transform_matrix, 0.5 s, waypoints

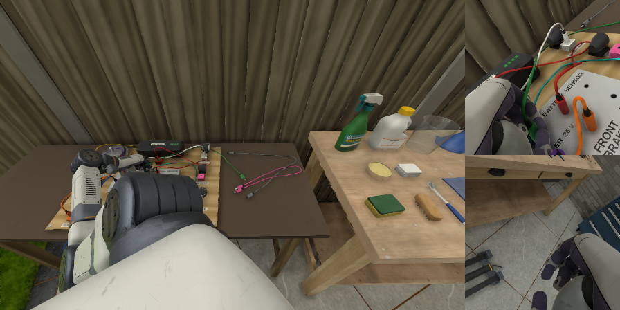R 393 -472 1091, -1 0 -100, 100 0 -1, 6, tips 18 32 106, 18 62 108, 7 44 74, -10 40 66, -22 39 59. L 47 680 861, 27 -14 -95, -85 -50 -16, 0, tips 18 -40 106, 19 -50 107, 6 -45 62, -10 -44 55, -22 -42 51. Base. Head 58 43. Camera 94 68 1447, 38 62 -69, 85 -52 0
right matrix: 0.001 1.000 -0.005 0.393 1.000 -0.001 -0.001 -0.472 -0.001 -0.005 -1.000 1.091; gripper: 0.006; thumb: 0.018 0.032 0.106; index: 0.018 0.062 0.108; middle: 0.007 0.044 0.074; ring: -0.010 0.040 0.066; little: -0.022 0.039 0.059
left matrix: 0.457 -0.849 0.265 0.047 -0.854 -0.503 -0.137 0.680 0.249 -0.164 -0.954 0.861; gripper: 0.000; thumb: 0.018 -0.040 0.106; index: 0.019 -0.050 0.107; middle: 0.006 -0.045 0.062; ring: -0.010 -0.044 0.055; little: -0.022 -0.042 0.051
base: 0.000 0.000 0.000
head: 1.020 0.759

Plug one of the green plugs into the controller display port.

right matrix: 0.001 1.000 -0.004 0.392 1.000 -0.001 -0.003 -0.471 -0.003 -0.004 -1.000 1.092; gripper: 0.007; thumb: 0.018 0.031 0.106; index: 0.018 0.062 0.107
left matrix: 0.462 -0.847 0.263 0.044 -0.853 -0.506 -0.128 0.682 0.241 -0.165 -0.956 0.856; thumb: 0.019 -0.050 0.101; index: 0.022 -0.042 0.102; middle: 0.007 -0.045 0.063; little: -0.022 -0.041 0.051
head: 1.018 0.759
